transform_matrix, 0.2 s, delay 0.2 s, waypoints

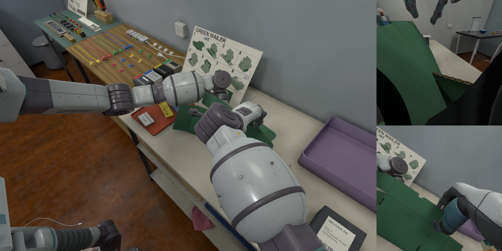R 689 -95 211, 27 3 -96, 96 9 28, 40, tips 22 29 153, 30 90 155, 6 90 154. L 681 57 16, -54 -5 -84, 0 100 -6, 119, tips 22 30 142, 30 -146 144, 5 -148 144. Base. Camera 295 -381 778, 33 57 -75, 81 -58 -7
right matrix: -0.094 0.957 0.274 0.689 0.996 0.090 0.029 -0.095 0.003 0.275 -0.961 0.211; gripper: 0.040; thumb: 0.022 0.029 0.153; index: 0.030 0.090 0.155; middle: 0.006 0.090 0.154
left matrix: -0.840 0.001 -0.542 0.681 0.035 0.998 -0.053 0.057 0.541 -0.064 -0.839 0.016; gripper: 0.119; thumb: 0.022 0.030 0.142; index: 0.030 -0.146 0.144; middle: 0.005 -0.148 0.144
base: 0.000 0.000 0.000

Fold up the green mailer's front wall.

right matrix: -0.095 0.930 0.356 0.589 0.996 0.086 0.039 -0.098 0.005 0.358 -0.934 0.201; gripper: 0.043; thumb: 0.021 0.026 0.153; index: 0.030 0.090 0.154
left matrix: -0.833 -0.005 -0.553 0.679 0.003 1.000 -0.013 0.058 0.553 -0.013 -0.833 0.003; thumb: 0.017 0.027 0.144; index: 0.030 -0.145 0.143; middle: -0.004 -0.140 0.147
